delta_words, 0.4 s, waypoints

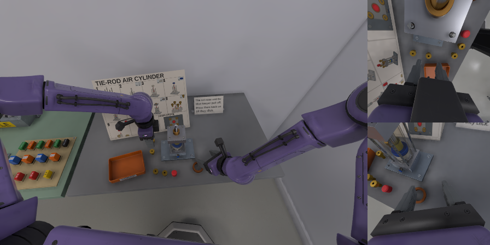R 98 625 300, -39 73 56, 82 -1 57, 65. L -139 560 350, 1 100 0, 9 0 -100, 38. Base. Head 6 51. Camera 681, 0 78 62, 100 0 0

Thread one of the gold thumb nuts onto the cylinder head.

R right 0 L left 11 down 74 near 2 tipaway 0 B500500500
